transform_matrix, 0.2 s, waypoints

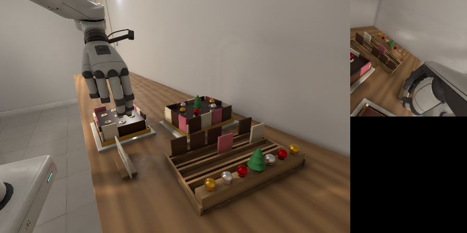R 435 99 945, -1 -1 -100, 15 -99 1, 19, tips 21 47 177, 34 87 178, 9 87 178, -14 56 90, -31 56 81. Camera 438 -406 1121, 27 87 -41, 94 -33 -6
matrix: 0.988 0.152 -0.008 0.435 0.152 -0.988 -0.009 0.099 -0.009 0.007 -1.000 0.945; gripper: 0.019; thumb: 0.021 0.047 0.177; index: 0.034 0.087 0.178; middle: 0.009 0.087 0.178; ring: -0.014 0.056 0.090; little: -0.031 0.056 0.081

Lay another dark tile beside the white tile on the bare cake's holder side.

matrix: 0.991 0.131 -0.005 0.473 0.131 -0.991 -0.011 0.064 -0.006 0.010 -1.000 0.940; thumb: 0.021 0.046 0.177; index: 0.034 0.086 0.178; middle: 0.009 0.086 0.178; ring: -0.014 0.056 0.092; little: -0.030 0.056 0.084
